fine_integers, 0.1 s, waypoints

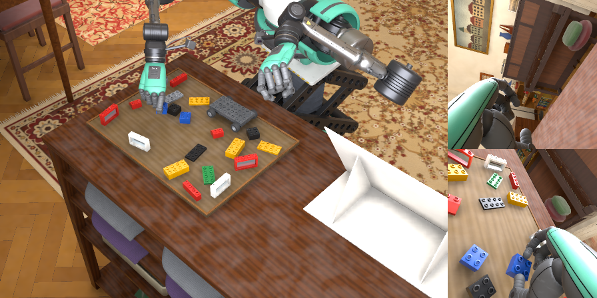R 599 56 884, 2 -1 -100, 60 80 1, 16, tips 17 25 107, 18 68 108, 6 45 63, -10 42 56, -22 42 50. L 464 428 1098, 16 65 -74, -92 -16 -34, 24, tips 16 -20 106, 17 -74 107, 6 -44 75, -10 -40 66, -21 -39 60. Base. Camera 1164 1216 1969, -40 -59 -70, -82 57 -1
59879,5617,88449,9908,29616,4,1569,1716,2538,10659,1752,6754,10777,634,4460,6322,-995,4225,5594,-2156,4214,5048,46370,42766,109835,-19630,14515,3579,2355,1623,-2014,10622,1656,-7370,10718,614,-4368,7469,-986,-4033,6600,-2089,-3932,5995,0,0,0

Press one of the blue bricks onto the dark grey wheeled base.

52841,10805,89242,14028,27912,29,33,1722,3137,10427,1854,6079,10529,635,4462,6313,-1027,4214,5618,-2114,4215,5040,46447,42785,109815,-19643,14634,3518,2277,1608,-2006,10623,1659,-7376,10714,616,-4370,7480,-989,-4036,6569,-2060,-3936,6008,3,26,6
